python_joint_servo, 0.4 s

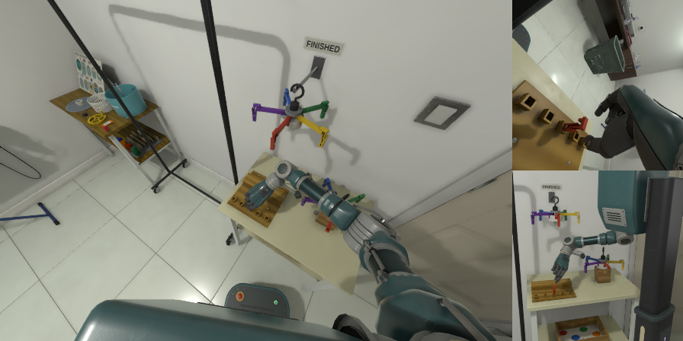R joints 43 19 -65 69 97 -73 -129, 465 73 100, 19 46 -87, -87 48 7, 22, tips 15 21 124, 15 73 126, 6 43 74, -10 40 66, -22 39 59. Torso joints 841. Base. Camera 128 8 788, 60 8 -80, 13 -99 0
arm.servo_j([0.746, 0.336, -1.127, 1.208, 1.696, -1.270, -2.260])
arm.gripper.move(0.022)
arm.move_thumb(0.015, 0.021, 0.124)
arm.move_index(0.015, 0.073, 0.126)
arm.move_middle(0.006, 0.043, 0.074)
arm.move_ring(-0.010, 0.040, 0.066)
arm.move_little(-0.022, 0.039, 0.059)
torso.move(0.841)
base.move(0.000, 0.000, 0.000)

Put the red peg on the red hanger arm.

arm.servo_j([0.761, 0.274, -1.145, 1.121, 1.697, -1.314, -2.336])
arm.move_index(0.014, 0.073, 0.125)
arm.move_middle(0.006, 0.044, 0.074)
arm.move_little(-0.021, 0.039, 0.059)
